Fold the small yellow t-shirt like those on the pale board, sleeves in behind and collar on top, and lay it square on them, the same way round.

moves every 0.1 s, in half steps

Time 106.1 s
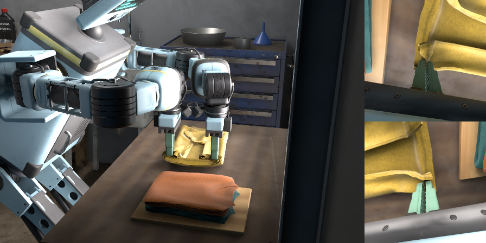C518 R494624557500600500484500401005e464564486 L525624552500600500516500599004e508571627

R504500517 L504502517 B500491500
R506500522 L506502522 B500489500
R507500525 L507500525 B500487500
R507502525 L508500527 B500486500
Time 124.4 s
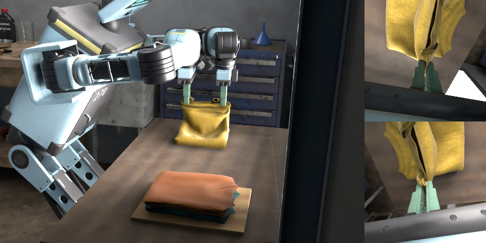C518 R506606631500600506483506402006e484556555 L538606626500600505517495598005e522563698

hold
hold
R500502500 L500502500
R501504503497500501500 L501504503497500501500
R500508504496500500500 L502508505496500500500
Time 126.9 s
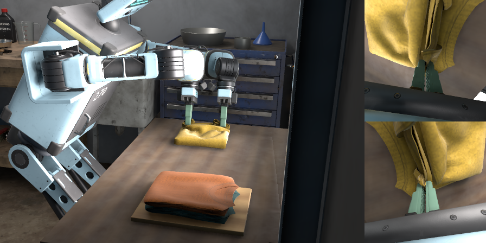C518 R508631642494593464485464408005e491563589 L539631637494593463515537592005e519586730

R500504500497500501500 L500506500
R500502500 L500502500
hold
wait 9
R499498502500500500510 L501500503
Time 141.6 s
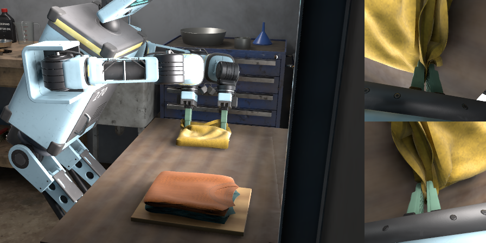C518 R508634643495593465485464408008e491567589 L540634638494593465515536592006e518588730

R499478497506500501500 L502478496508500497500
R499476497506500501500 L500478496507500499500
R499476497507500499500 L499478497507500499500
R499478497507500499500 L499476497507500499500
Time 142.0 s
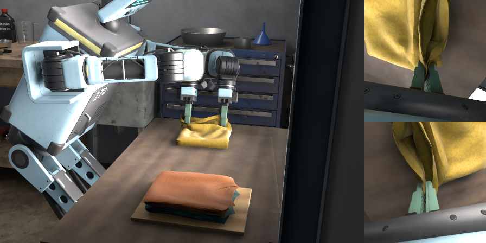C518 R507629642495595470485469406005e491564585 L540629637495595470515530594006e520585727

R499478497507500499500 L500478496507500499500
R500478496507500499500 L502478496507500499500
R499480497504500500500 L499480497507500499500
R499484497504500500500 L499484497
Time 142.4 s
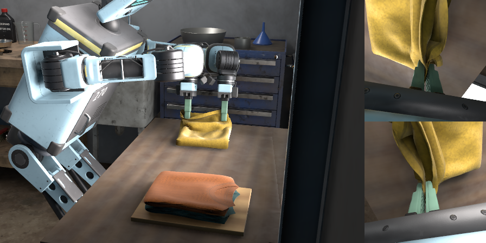C518 R507624642496597474485474405005e491562581 L540624636496597475516525596006e521581723

R501488498 L501488498503500499500
R500492500
R500498500502500501500 L500496500503500499500
R500500500 L500498500
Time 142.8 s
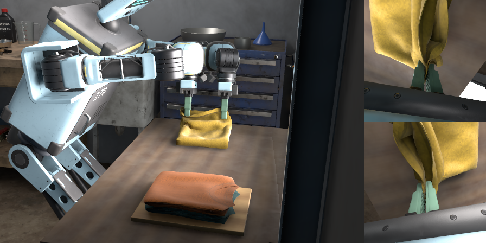C518 R507622641496597476485476404005e491562580 L540622636497597477516523596006e521580722

hold
hold
hold
R498496499500502500500 L499500497499500502500
R499492497503502499500 L500498496
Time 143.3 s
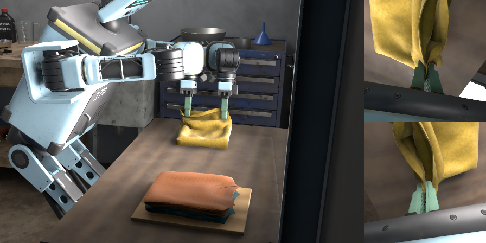C518 R507622641496597476484476404005e491561580 L540622636496597477516523596006e521580722

R499490493 L499492493502500501500
R498486490503500499500 L498486490
R497480486504500500500 L498480488504500500500
R496476483504500500500 L498476484505500498500
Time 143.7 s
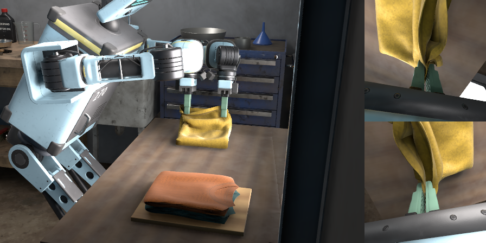C518 R507619639497598479484478404005e490560576 L539619634496598479516522596006e522578719

R496472479505500498500e494478469 L496472479505500498500
R494468478507500499500 L496468479507500499500
R495464476509500499500 L497464477507500499500e504468460
R495462476506500501500 L498462475507500499500e502464460
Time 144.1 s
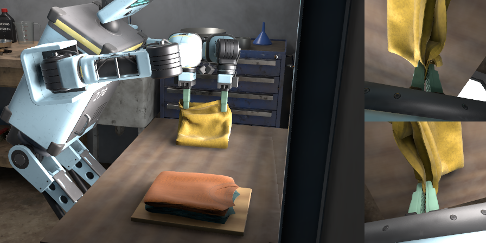C518 R506612634498599484484484403005e488556568 L539612629497599483516517597006e523573712

R493464475506500501500 L495464476507498499500
R495464476507500499500 L494464478507498499500
R495462476507500499500 L497462477507500499500
R494464478506500501500 L497464477507500499500
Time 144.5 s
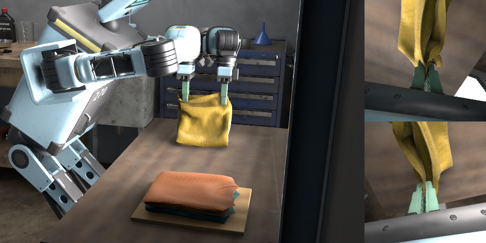C518 R505604629498599489484489402005e486553561 L538604624497599489515512598006e523567704

R497464477506500501500 L497462477507500499500
R497464477505500498500 L497462477507500499500
R494462478505500498500 L497462477505500498500
R494462478506500501500 L497462477505500498500
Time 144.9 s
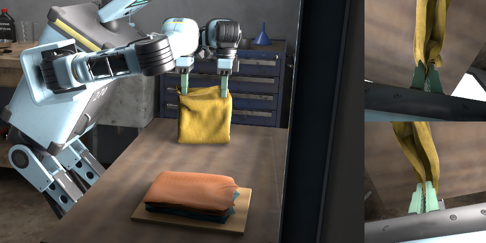C518 R504596624499600493484493402005e483550554 L537596619498600493515507599006e522561695

R496464479506500501500 L497462477505500498500
R498466480505500498500e491496485 L496466479505500498500e486458468
R497468481504500500500e485486478 L496468483505500498500e484452471
R496474485504500500500 L499472487504500500500e486464477
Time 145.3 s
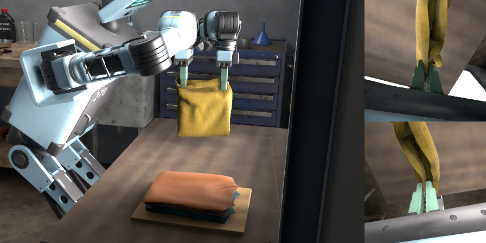C518 R503588619499600497484497401005e479548549 L536588614499600498516503599006e519553688

R498476488504500500500 L498478488504500500500
R499482491 L499484491
R501490494 L501490494
R499494497501500498500 L502492496
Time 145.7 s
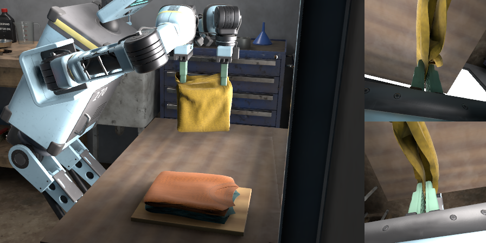C518 R503584617500600499484499401005e478546547 L536584612499600500516501599006e517550684

hold
hold
R500500500
hold
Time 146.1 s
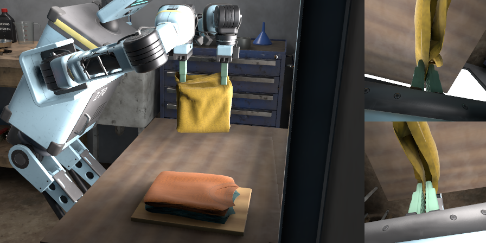C518 R503584617500600499484499401005e477546547 L536584612499600499516501599006e517549684

L500500500
hold
hold
hold
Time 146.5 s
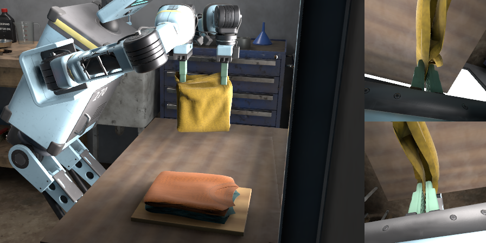C518 R503584617500600499484499401005e477546547 L536584612499600499516501599006e517549684

hold
hold
hold
hold
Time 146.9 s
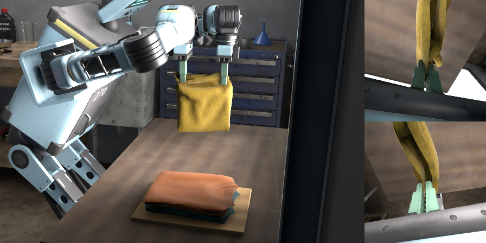C518 R503584617500600499484499401005e477546547 L536584612499600499516501599006e517549684

hold
hold
hold
hold
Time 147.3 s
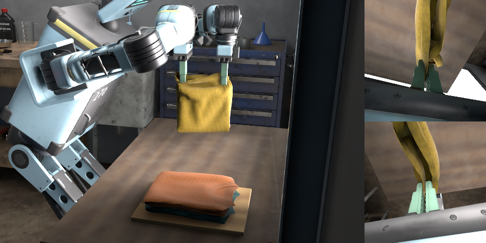C518 R503584617500600499484499401005e477546547 L536584612499600499516501599006e517549684

hold
hold
hold
R500500500502498501500 L500500500501500498500
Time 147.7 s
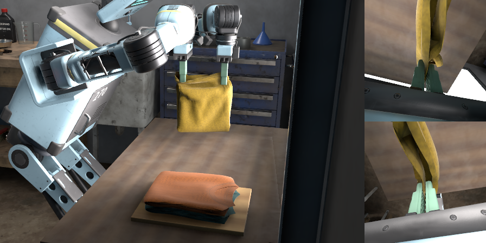C518 R503584617500600499484499401005e477546547 L536584612499600499516501599006e517549684

R499498497501496503500 L499498502501498498500
R498496495499494502500 L499496502501494498500
R496496494500492500500e492488494 L498494504500492500500
R494494493500490500500e487482490 L498494506500490500500
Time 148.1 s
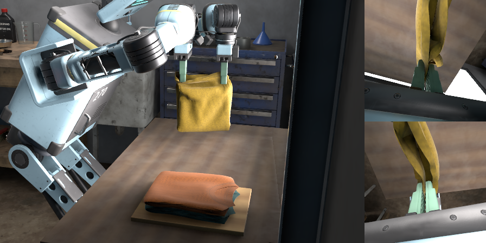C518 R503583616500600499488499401005e477545546 L536583612500600500512500599006e517549684

R495492491502486501500e487484490 L498492506500486500500e498482510
R497490488502484501500 L497490507500482500500e496472509
R494490484500480500500 L494490508501480498500e497476507
R494490484500476500500 L493490510503478499500
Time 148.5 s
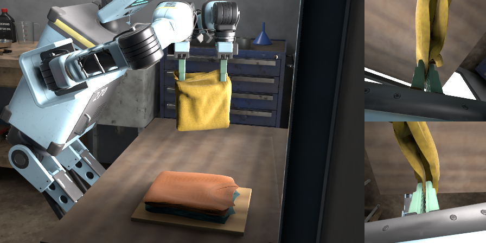C518 R502581614500600500501500400005e474543543 L535581614501600500499500600006e516545687

R494488482500476500500 L493488512500476500500
R494488482500476500500e487492486 L491488511500474500500
R496490483500474500500e481478488 L493488512500474500500
R496490483500474500500e484486487 L491488511500474500500
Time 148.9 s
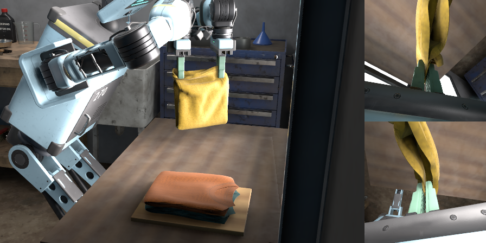C518 R501579610500600500520500402005e471541540 L533579616501600500480500598006e516543689

R496490483499474502500e491498490 L491490511500476500500
R498490484499474502500 L491490511502476501500
R500490485500474500500 L491492511500474500500
R500492485500474500500 L488492512500474500500
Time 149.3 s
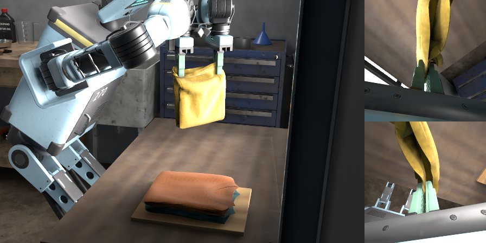C518 R500576606500600500539500408005e470541538 L531577619501600500462500592006e516542692

R502494486500476500500e491494492 L486492512500474500500
R504494486500476500500e484482491 L488492512500474500500
R504494486500474500500e488488493 L488494512500474500500
R503494488500474500500 L488496512500474500500
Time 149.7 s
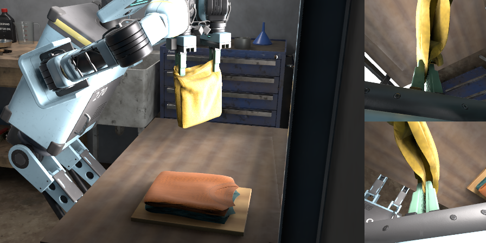C518 R501575603500600500555500417005e467539536 L528575621501600500444500583006e517540695

R503494488500474500500 L486496512500474500500
R505496489500474500500 L486496512500474500500
R505496489500474500500 L487496510500476500500
R506496487499474502500e493492497 L485496509500476500500
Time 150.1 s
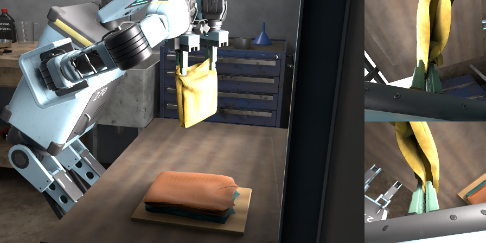C518 R502574601500600501571501429005e467541535 L525574624501600500429500571006e517539698

R507496488499474502500e488482497 L485496509500474500500e495486511
R508494492500474500500e494490499 L485496511500474500500
R508496492501474498500 L483494508499474502500
R508498492500474500500 L483498508499474502500
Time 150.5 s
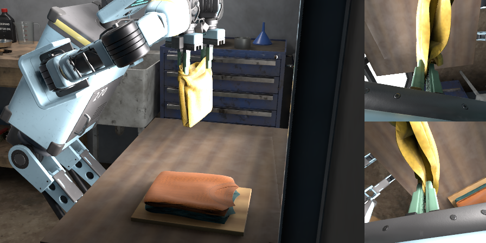C518 R503573598500600501583501445005e466540534 L521573626500600500417500556006e516537700

R508498492500474500500 L483496508500474500500
R509498493498474499500 L483496508500474500500
R509496493498476499500e496490500 L484498506500474500500
R509498495500476500500e492480503 L485500504500476500500
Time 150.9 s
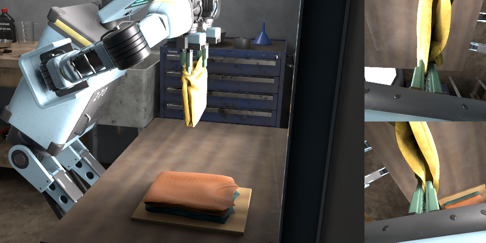C518 R505573597500600500592500461005e466540534 L518573627500600500408500538006e515535703

R508498497500478500500e495488502 L487498505500480500500
R508500497500482500500 L488498503502482501500
R507500499500486500500 L490498502500484500500
R505500498500488500500 L493500501500488500500
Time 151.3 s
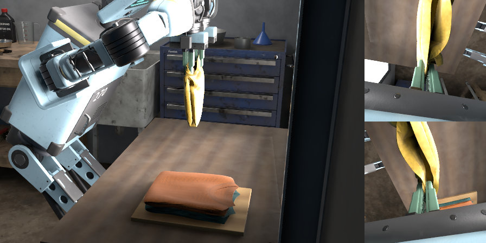C518 R507573596500600500597500475005e466539535 L515572628500600500403500525006e515534703

R503500499500490500500 L493500501500492500500
R503500499500494500500 L495500502500494500500
R503498499500496500500 L497500501500496500500
hold
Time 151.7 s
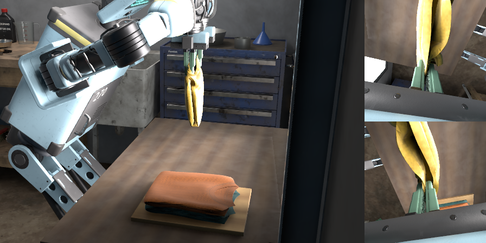C518 R508573596500600501598500480005e466539535 L514572628501600500402500520006e515534704

R500500500
hold
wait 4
B500498500
B501495500
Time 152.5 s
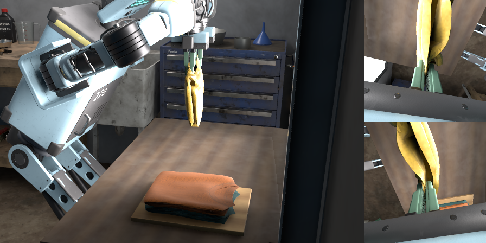C518 R508573596500600500598500480005e466539534 L514572628500600500402500520006e515534703

B501491500
B501488500
B501485500
B502483500
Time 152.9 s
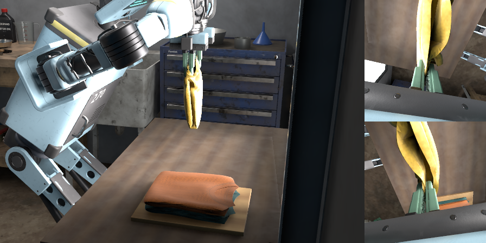C518 R507573590500600500598500480005e465539530 L513572622500600500402500520006e514534699

B502480500
B502477500
B502474500
B503472499
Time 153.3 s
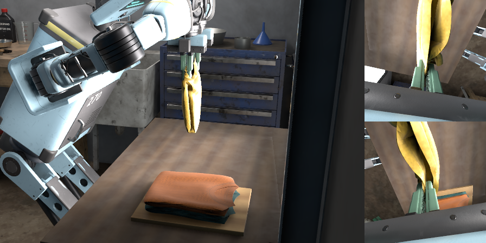C518 R505573580500600500598500480005e464539520 L511572612500600500402500520006e512534689

B503470499
B503469500
B503467500
B504465500
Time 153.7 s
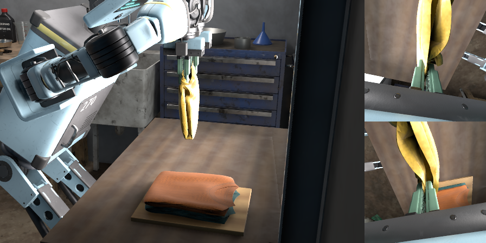C518 R503573565500600500598500480005e461539506 L509572598500600500402500520006e510534675

B504464500
B504462500
B503462500
B503462500
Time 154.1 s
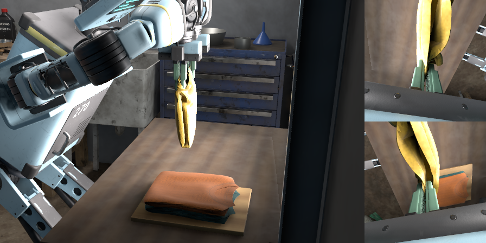C518 R500573549500600501598500480005e459539490 L507573581500600500402500520006e508534659

B504461499
B504461499
B504461500
B504462500
